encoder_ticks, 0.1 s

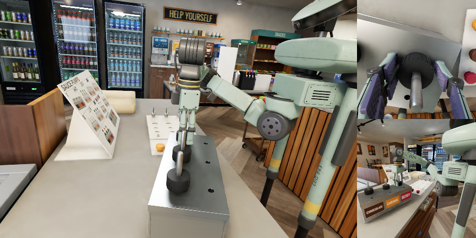R joints 44 108 -63 118 118 -104 73, 574 126 147, 1 0 -100, 15 -99 0, 56. Torso joints 605. Base. Camera 607 688 397, -2 -94 -34, -100 -1 8
2546,3271,1333,3385,3395,865,2878,56,605,0,0,2048

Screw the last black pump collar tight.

2546,3271,1333,3385,3395,864,2878,16,605,0,0,2048
